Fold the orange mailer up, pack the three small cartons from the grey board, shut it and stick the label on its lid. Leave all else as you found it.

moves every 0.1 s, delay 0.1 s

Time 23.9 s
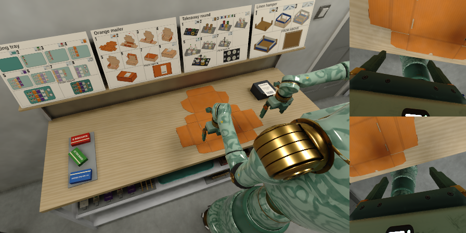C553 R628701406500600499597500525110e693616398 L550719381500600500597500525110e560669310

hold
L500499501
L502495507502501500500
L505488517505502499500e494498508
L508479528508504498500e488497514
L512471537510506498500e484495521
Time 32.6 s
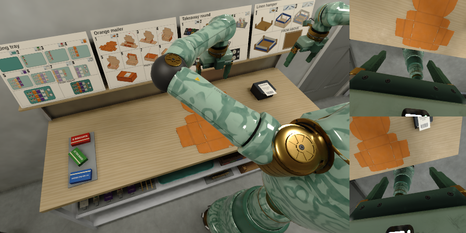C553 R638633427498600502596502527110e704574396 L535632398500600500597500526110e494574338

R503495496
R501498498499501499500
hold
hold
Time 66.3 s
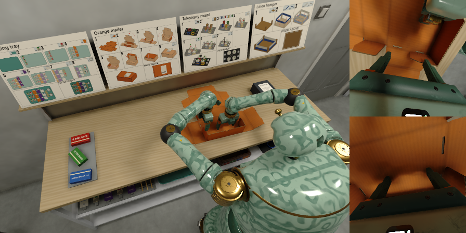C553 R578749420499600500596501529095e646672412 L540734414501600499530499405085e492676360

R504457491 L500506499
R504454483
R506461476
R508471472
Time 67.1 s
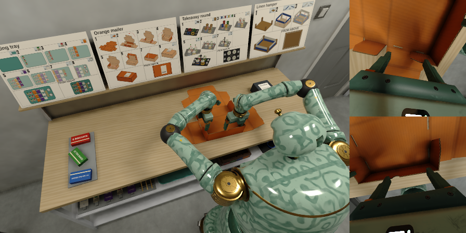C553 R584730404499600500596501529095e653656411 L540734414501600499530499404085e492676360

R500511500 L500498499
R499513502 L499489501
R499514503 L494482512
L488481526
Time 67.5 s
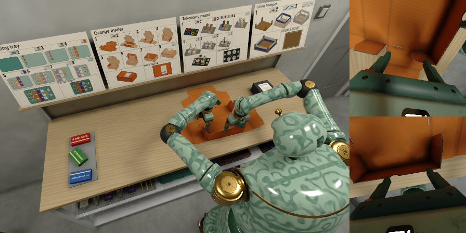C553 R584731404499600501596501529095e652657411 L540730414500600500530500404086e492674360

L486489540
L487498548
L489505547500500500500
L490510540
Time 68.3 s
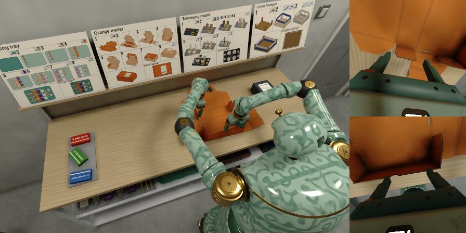C553 R584731404499600500596501529095e652657411 L531735439501600500530500405086e508681370

L500522502500500500500
hold
L499502501
hold
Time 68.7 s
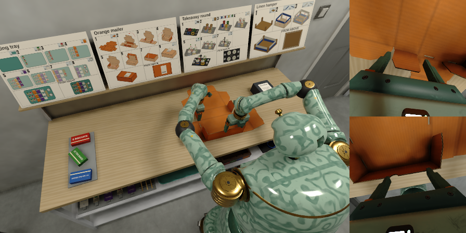C553 R584731404499600500596501529095e652657411 L532742439500600500530500405086e509684371

hold
hold
L499502502
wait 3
L502501498500501500500
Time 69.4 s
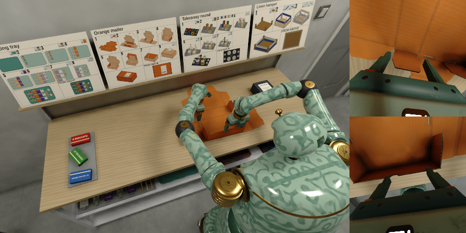C553 R584731404499600500596501529095e652657411 L531743439500600500530500405086e509684371

L504500494500503500500
L503498493
L502496494
L502494492
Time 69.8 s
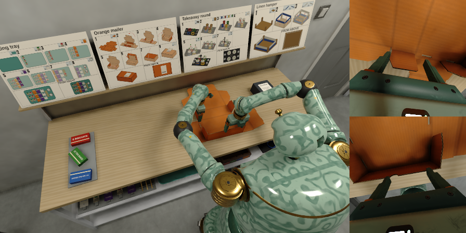C553 R584731404499600500596501529095e652657411 L533741437500600501527501404088e506683369

L502493491
L503492489497500499500
L503491487496500499507
L504490485494501498500
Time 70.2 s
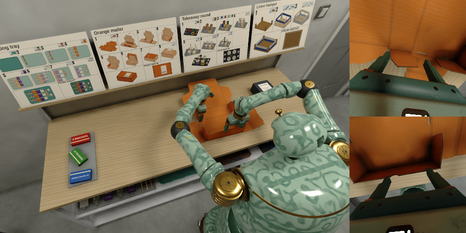C553 R584731404499600500596501529095e652657411 L534737433500600501528501404089e502681367

L504490483493501498500
L505491480493500498500
L505494477493500498500
L506497476493500498500
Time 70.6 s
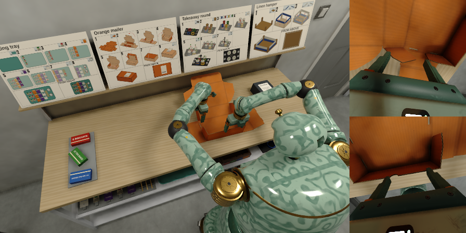C553 R584731404499600500596501529095e652657411 L536731426502600495527495404088e499677365

L507500476494500499500
L508503474494501499500
L508505473495501499500
L508508473
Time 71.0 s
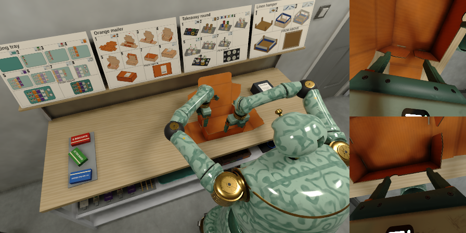C553 R584731404499600500596501529095e652657411 L539730415503599490527490404087e495675362

L507509476
L504510485499500499500
L501510495501500500500
L500512499504500501500
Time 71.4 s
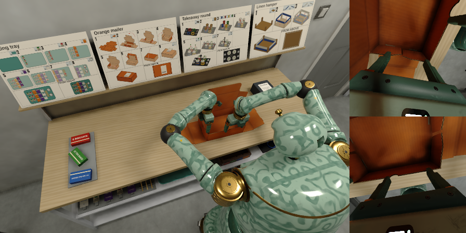C553 R584731404499600500596501529095e652657411 L541733409503600493527492404087e492676360

L500514499506500501500
L500513499503500500500
hold
hold
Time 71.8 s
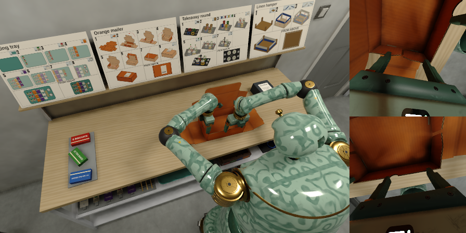C553 R584731404499600500596501529095e652657411 L541733409502600498527498404085e490677358

R498505501499502500500
R500496501499503500460
R510487509500503501460
R525481520501502503460
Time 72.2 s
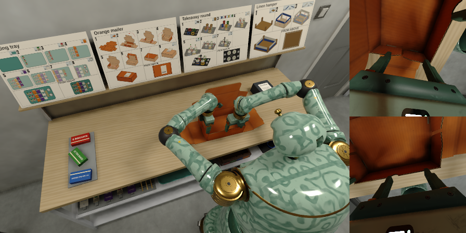C553 R585729405499600500596501527056e654655411 L542733409502600497527497404085e490677358

R538487529501501504460
R544495535501500504460
R546499537501500504483
R547500537501500504500
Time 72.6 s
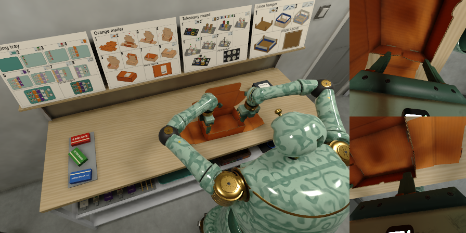C553 R602725419492600502596507526000e676657409 L542733409502600497527497404085e490677358

R548505534501500504500
R548511532501500504500
R547516531502500504500
R547519530502501504500
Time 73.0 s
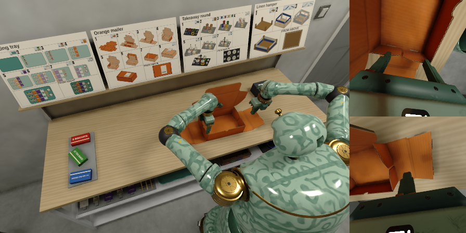C553 R622729433485599503595513527000e695665404 L542733409502600497527497404085e490677358

R547521528501501504500
R543522526501500503500
R530524519501500502500
R516527511501500501500
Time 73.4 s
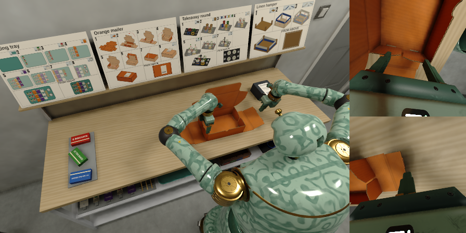C553 R639738444480598505595518526000e705673399 L542733409502600497527497404085e490677358

R504529505
R499528502
R497518500
hold
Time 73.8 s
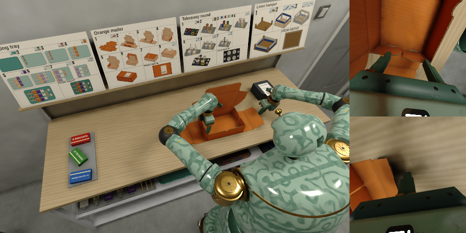C553 R640748445480598505595518526000e705678399 L542733409502600497527497404085e490677358

hold
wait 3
R500501502
hold
hold
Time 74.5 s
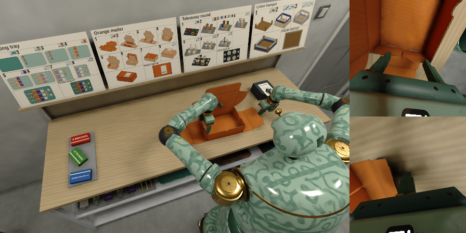C553 R640749445480598506595518526000e705678399 L542733409502600497527497404085e490677358

hold
R490500498500500501500
R480497496499500503500
R478490495498500505500
R481482496498500508515
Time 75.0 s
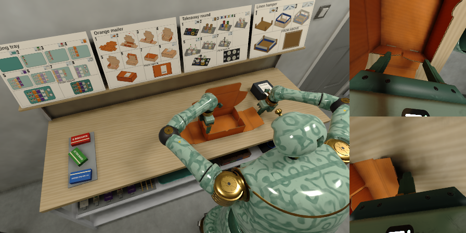C553 R635748444477597505594521526000e703677400 L542733409502600497527497404085e490677358

R482477496498500509500
R480476495497500509530
R481476497498500507500e500490500
R483478497499500504520
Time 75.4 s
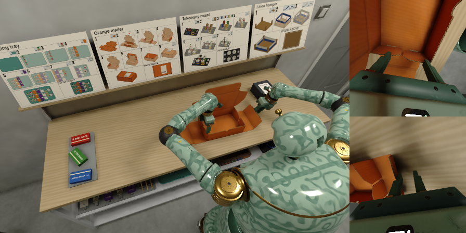C553 R628738441466594502591532525040e704675400 L542733409502600497527497404085e490677358

R481481497
R478484496500500501507
R473485495
R469487494500500500500
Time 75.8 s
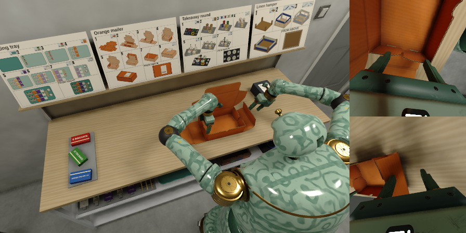C553 R620730439463593501590535525066e699671402 L542733409502600497527497404086e490677358

R465492493
R463497492
R466503493
R470508494500500500494
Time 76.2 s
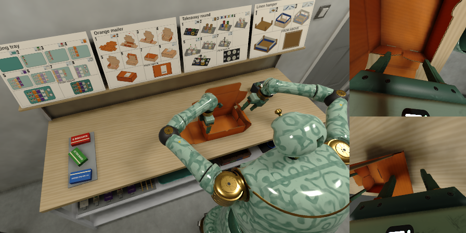C553 R605726436464593501590535525066e689669407 L542733409502600497527497404085e490677358

R475513495
R479517495500499500495
R484517497
R490516498
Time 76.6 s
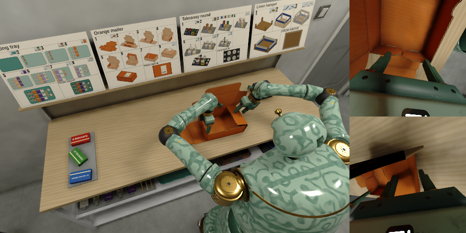C553 R596731433464593502590535525056e682671410 L542733409502600497527497404085e490677358

R495515499503501497500
R498515500507502493489
R500513501511502490500
R503512501514502489490e485488503
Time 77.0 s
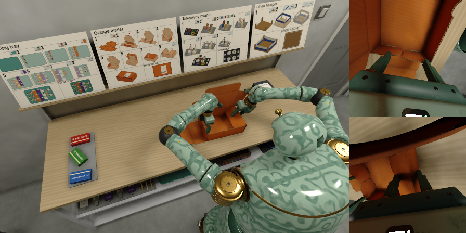C553 R593737432469595509593528525045e678671411 L542733409502600497527497404085e490677358

R505510502515502490500e487487502
R504510502516502491490e488491502
R505509502516502492500
R505507502516501491496
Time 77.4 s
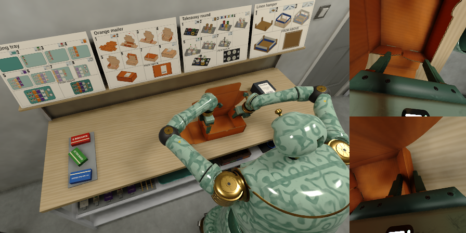C553 R595740433482593531596510527027e672667412 L542733409502600497527497404085e490677358

R507506503514500488497
R509506503511500486494
R509506504509500490500
R508505504508500495492
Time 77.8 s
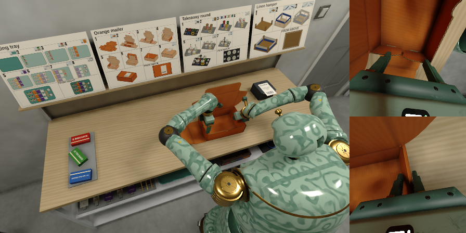C553 R597742433494587549596491527021e664664412 L542733409502600497527497404085e490677358

R507505504
R505506503502501498500
R504508503
R504509503
